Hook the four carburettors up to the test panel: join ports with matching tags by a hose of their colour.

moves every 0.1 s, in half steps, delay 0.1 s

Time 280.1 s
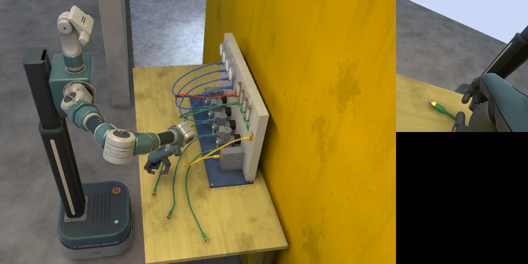C543 R468808507500597475400501505007t517531606i518563608m506543574r490540566l479539560e440729471

R494508496
hold
R498498502500500500500
hold
R498504494
R496514480500498500500
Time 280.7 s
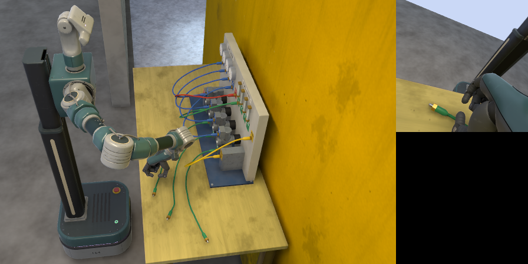C543 R467810506499597475400501509007t517531606i518563608m506543574r490540566l479539560e439733469

R495526468
R495540460500496500500e486522488
R495546464e490532490
R496542478
R498534492
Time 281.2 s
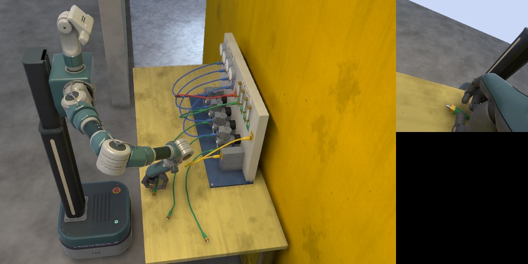C543 R466819497498597476400500507007t517531606i518563608m506543574r490540566l479539560e436737467

R498524502
R498514508
R498506512
R500502512
R500502510
